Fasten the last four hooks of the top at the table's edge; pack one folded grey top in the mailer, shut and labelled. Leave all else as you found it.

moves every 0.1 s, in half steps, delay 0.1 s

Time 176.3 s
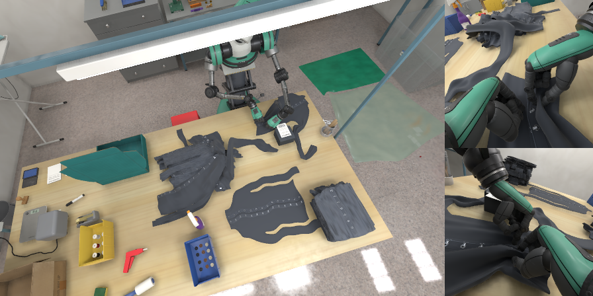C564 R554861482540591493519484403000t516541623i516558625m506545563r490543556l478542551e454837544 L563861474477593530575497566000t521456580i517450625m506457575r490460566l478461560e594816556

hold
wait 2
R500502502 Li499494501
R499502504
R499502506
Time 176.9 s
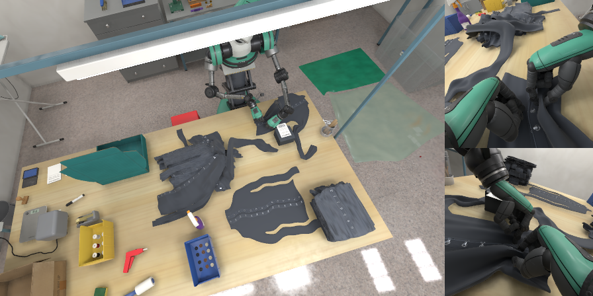C564 R554861483540591493519484403000t516541623i516558625m506545563r490543556l478542551e453837544 L563861474477593530575497566000t521456580i517450625m506457575r490460566l478461560e594816556

R499500504
hold
hold
hold
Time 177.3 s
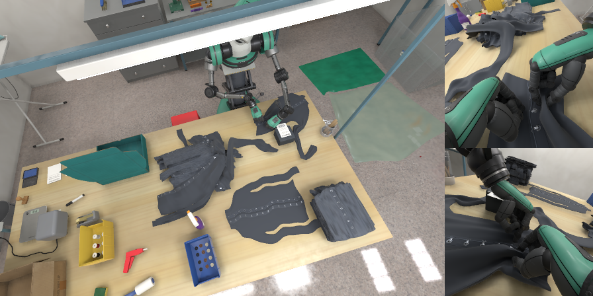C564 R554860484540591493519484403000t516541623i516558625m506545563r490543556l478542551e453837545 L563861474477593530575497566000t521456580i517450625m506457575r490460566l478461560e594816556

R500502502498502500500 Li499493501
R499500504496502499500
R499500506494502499500
R497500505493502498500
R499502504495504497500
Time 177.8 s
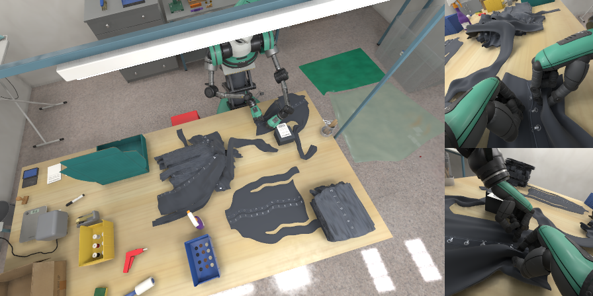C564 R554860484541591490518481403000t516541623i516558625m506545563r490543556l478542551e453838546 L563861474477593530575497566000t521456580i517450625m506457575r490460566l478461560e594816556

R499500504496502499500
hold
R500500500498500500500
R500502498
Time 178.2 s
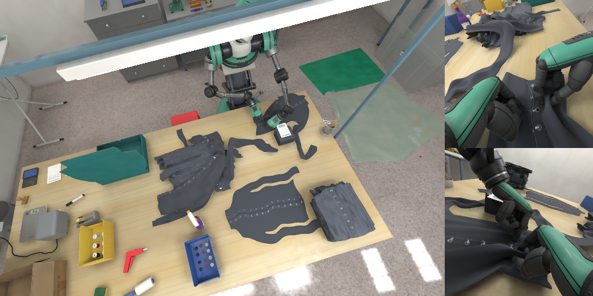C564 R554860485541590486516478404000t516541623i516558625m506545563r490543556l478542551e452839547 L563861474477593530575497566000t521456580i517450625m506457575r490460566l478461560e594816556

hold
hold
R500502502498502499500
R499500504496502499500
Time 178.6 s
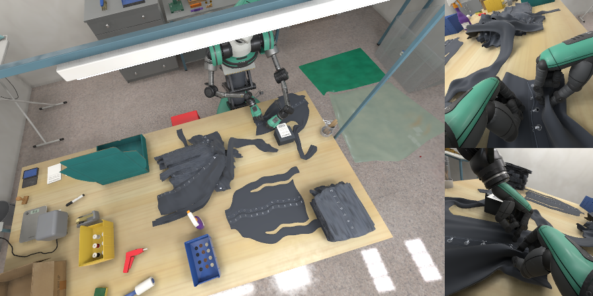C564 R553860485541590486516477404000t516541623i516558625m506545563r490543556l478542551e452839548 L563861474477593530575497566000t521456580i517450625m506457575r490460566l478461560e594816556

R499500506496502499500
R499500504494502499500
R499502504493504498500
R499500504
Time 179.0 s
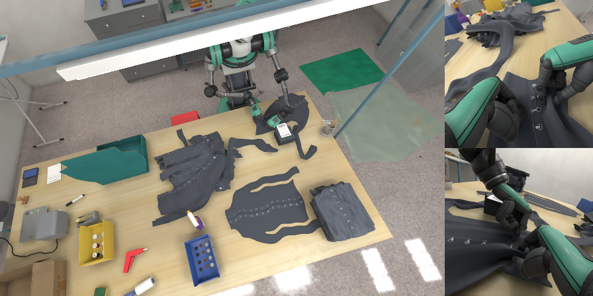C564 R553860486542589481514473405000t516541623i516558625m506545563r490543556l478542551e451840549 L563861474477593530575497566000t521456580i517450625m506457575r490460566l478461560e594816556

R499500502498502499500
R500500500
hold
hold
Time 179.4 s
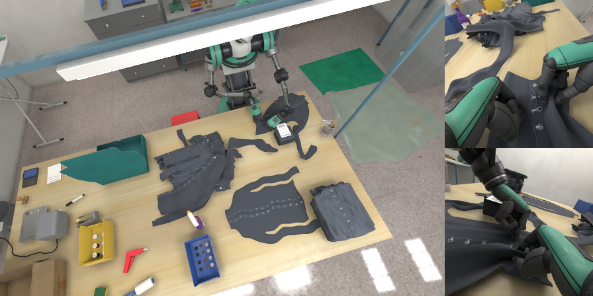C564 R553860487542588479513471405000t516541623i516558625m506545563r490543556l478542551e451841551 L563861474477593530575497566000t521456580i517450625m506457575r490460566l478461560e594816556

L503496505500500500500
L506484509498500500500
L512482516494500499500
L520486522489500498500i500499500
L526496529489500497500i500503499
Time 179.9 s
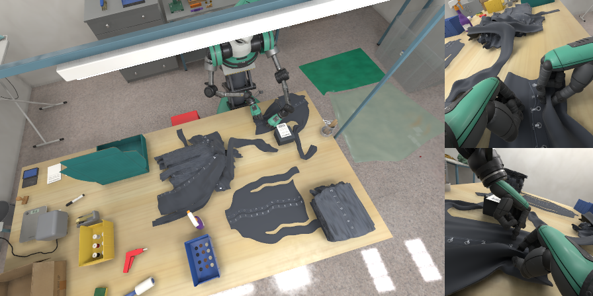C564 R553860486542588479513472405000t516541623i516558625m506545563r490543556l478542551e451841550 L565859475478593528575498566000t521456580i517448626m506457575r490460566l478461560e597818558

L525502527i500503499
L519510520496500499500
L511514512
L505516505
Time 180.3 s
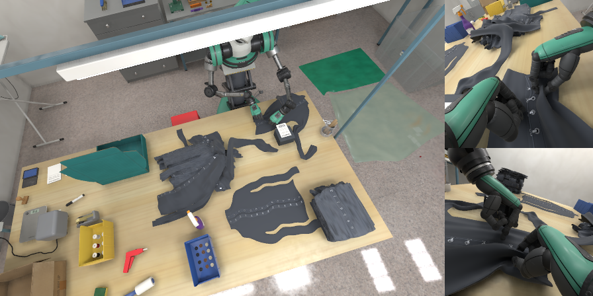C564 R553860487542588479513472405000t516541623i516558625m506545563r490543556l478542551e451841550 L569859480479595522575501566000t521456580i517453624m506457575r490460566l478461560e602823565

L502514501
L500510500
hold
hold
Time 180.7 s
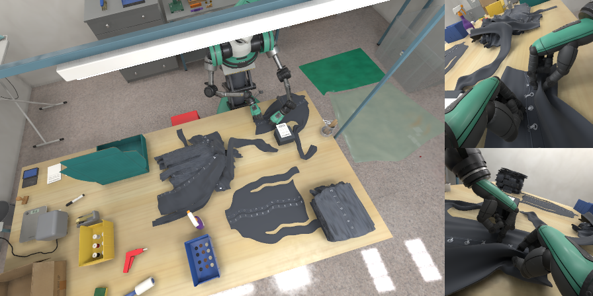C564 R553860487542588479513472405000t516541623i516558625m506545563r490543556l478542551e451841551 L570861480479595522575502566000t521456580i517454624m506457575r490460566l478461560e602823566

R502500500496504499500
R501498498493508498500
R503498497493512498500 Li499497501
R503498497493514498500
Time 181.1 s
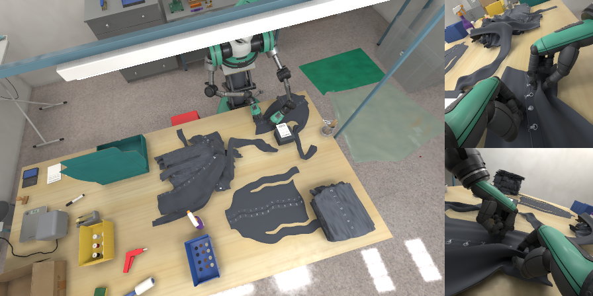C564 R553860486542587475509469405000t516541623i516558625m506545563r490543556l478542551e452841551 L570861480479595522575502566000t521456580i518454624m506457575r490460566l478461560e602823566

R503498497494514499500e517506504 L500508502i499496501
R503498495496514499500
R505498495498514500500 Li499496501
R507498494500514500500
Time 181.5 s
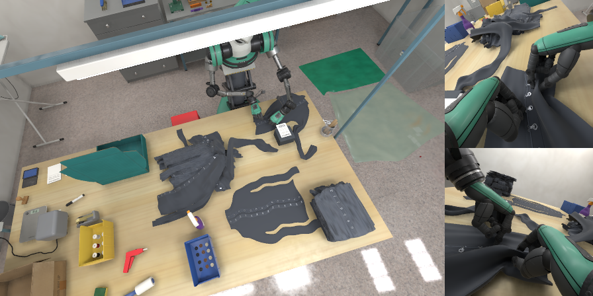C564 R554859485540586468500465406000t516541622i516558625m506545563r490543556l478542551e455843553 L570861480479595522575502566000t521456580i518454624m506457575r490460566l478461560e602824566

R505500495500514500500
R505498495500514500500 Li499495502
R503500495500510500500 Li499494502
hold
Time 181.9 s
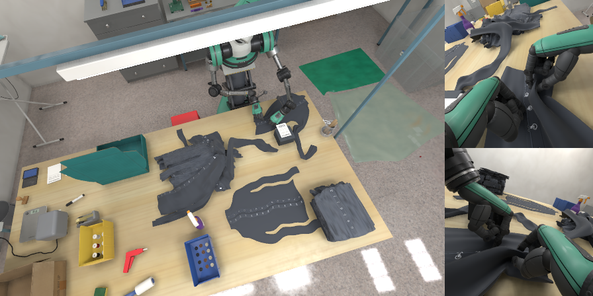C564 R555859484537586465491465407000t516541622i516558625m506545563r490543556l478542551e460844554 L570861480479595521575502566000t521456580i517453624m506457575r490460566l478461560e602824566

hold
Li499494502
hold
R501500498500502500500
R502502493500506500500
R506502490502508500500
R506502490504506501500
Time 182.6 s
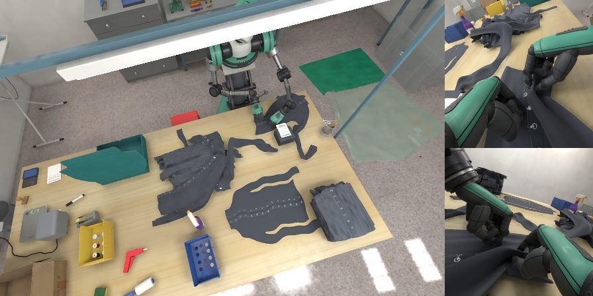C564 R555859484536586464489465407000t516541622i516558625m506545563r490543556l478542551e462844554 L570861480479595522575502566000t521456580i517453624m506457575r490460566l478461560e602824566

R504502491509504502500 Li499494502
R502504491513500501500
R502504493512498499500
hold
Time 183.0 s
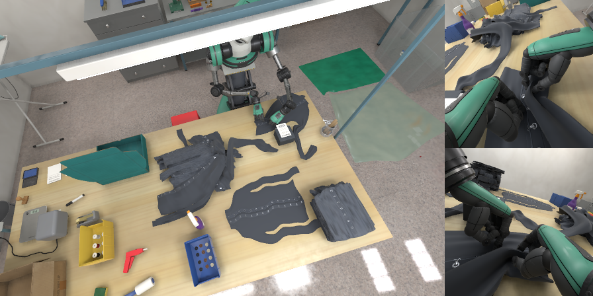C564 R556860482535588467486470406000t516541622i516558625m506545563r490543556l478542551e465843553 L570861480479595521575502566000t521456580i517453624m506457575r490460566l478461560e602824566

Li499493502
hold
hold
R500500500494502499500
R499496502486504501500
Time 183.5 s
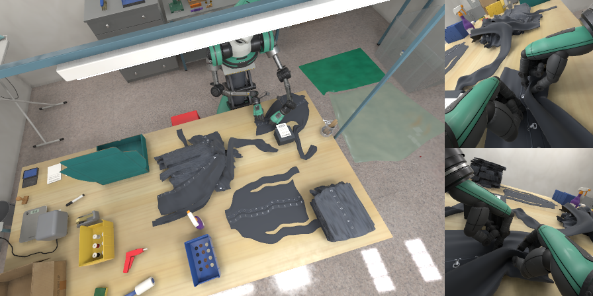C564 R556860482535588470487473405000t516541622i516558625m506545563r490543556l478542551e465843553 L570861480479595521575502566000t521456580i517452624m506457575r490460566l478461560e602824566

R499496502484506500500
R500496502482506500500
R500498502484506500500 Li498493502
R501496504482504500500e496500501
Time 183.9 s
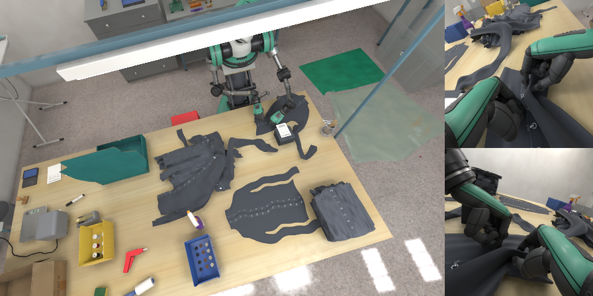C564 R556859482534584458484462409000t516541622i516558625m506545563r490543556l478542551e465844554 L570861480479595522575502566000t521456580i517452624m506457575r490460566l478461560e602824566

R500496502482504500500
R500496502482504500500
R500498502483504498500
R500498502483504498500
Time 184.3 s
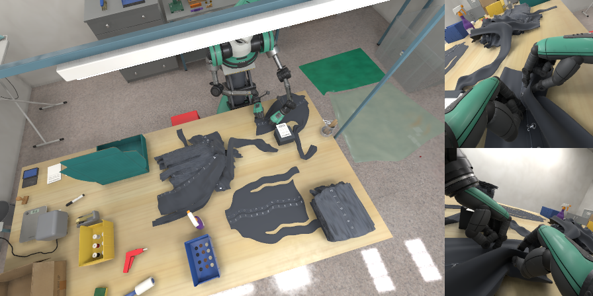C564 R556858483532579447482451415000t516542622i516558625m506545563r490543556l478542551e464844555 L570861480479595522575502566000t521456580i517452624m506457575r490460566l478461560e602823566

hold
hold
R500500500
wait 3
R500504498504498501500
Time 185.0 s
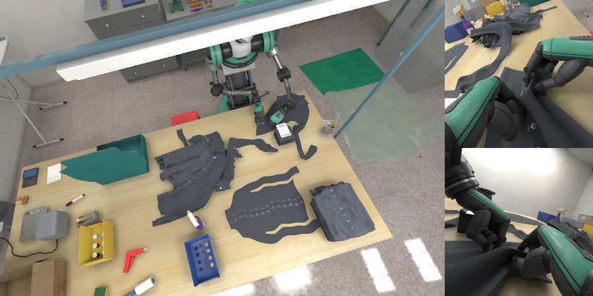C564 R556858483532575442480446418000t516542622i516558625m506545563r490543556l478542551e464844556 L570861480479595522575502566000t521456580i517452625m506457575r490460566l478461560e602823566

R501506498508496500500
R501506498510496500500
R501504498510496500500
R499504496511496502500
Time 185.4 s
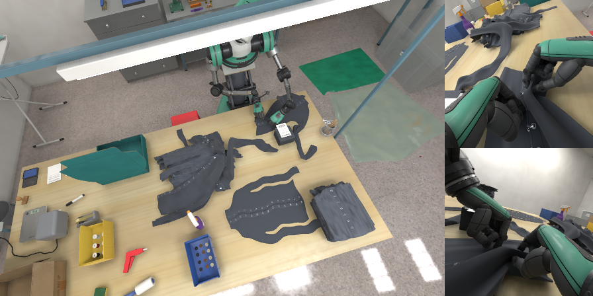C564 R556858483533577446482449416000t516542622i516558625m506545563r490543556l478542551e463844556 L570861480479595522575502566000t521456580i517452624m506457575r490460566l478461560e602823566

R499504496511496502500
hold
R502502500
hold
